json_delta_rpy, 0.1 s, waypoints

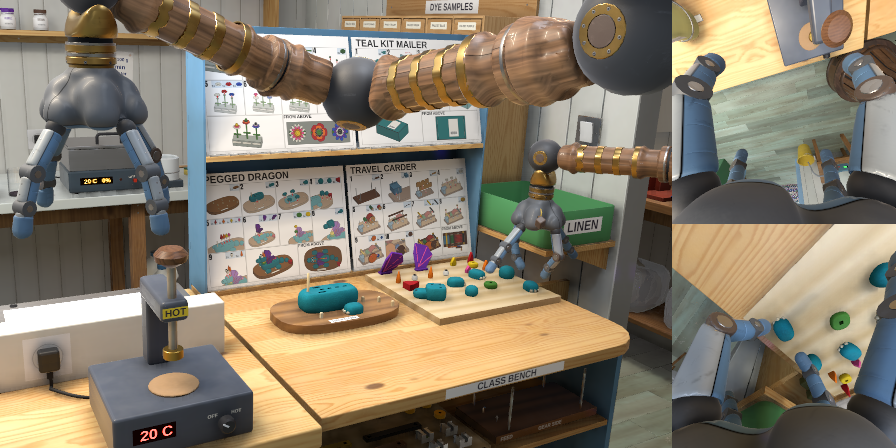R 424 -672 936, 0 0 -100, 90 -44 0, 59, tips 0 -39 179, 146 0 157, -1 39 179, -145 0 159. L 676 449 1257, 0 0 -100, 0 -100 0, 195, tips 0 110 179, 110 0 179, 0 -110 179, -110 0 179. Base. Camera -66 1056 1490, 51 -82 -26, -84 -54 4

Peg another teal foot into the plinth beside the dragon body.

{"right": {"position": {"x": -0.1, "y": 0.4, "z": -25.8}, "rotation": {"roll": -0.1, "pitch": -0.2, "yaw": 0.1}, "thumb": {"thumb_x": 0.0, "thumb_y": 1.5, "thumb_z": 0.0}, "index": {"index_x": -0.4, "index_y": 0.0, "index_z": 0.4}, "middle": {"middle_x": 0.5, "middle_y": -1.5, "middle_z": 0.0}, "ring": {"ring_x": -1.8, "ring_y": 0.0, "ring_z": -1.2}}, "left": {"position": {"x": -0.2, "y": -0.2, "z": 0.2}, "rotation": {"roll": -0.1, "pitch": -0.1, "yaw": -0.1}}, "base": {"forward": 0.1, "left": 0.6, "turn_left": 0.0}}
